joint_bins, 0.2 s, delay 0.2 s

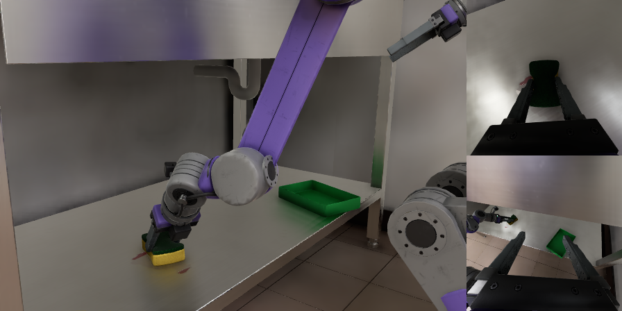R joints 32 0 149 62 55 114, 357 -241 605, 74 32 -59, 27 -95 -18, 80. L joints 11 78 144 36 45 127, 637 226 227, 61 -28 -74, -41 -91 0, 44. Torso joints 21. Camera 9 803 612, 60 -77 -23, -79 -61 1

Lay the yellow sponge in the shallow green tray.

128 128 128 128 128 128 255 135 130 123 132 133 121 135 128
